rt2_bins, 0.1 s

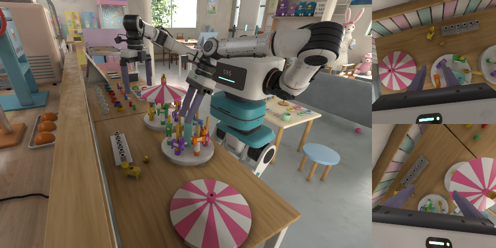R 490 -218 270, 0 0 -100, -93 -38 0, 128. L 437 75 222, 37 -9 -93, -23 -97 0, 49. Base. Camera 826 596 549, -53 -70 -48, -81 59 2

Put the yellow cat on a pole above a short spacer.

0 128 128 128 128 128 128 0 146 124 126 130 131 116 157 128 128 128
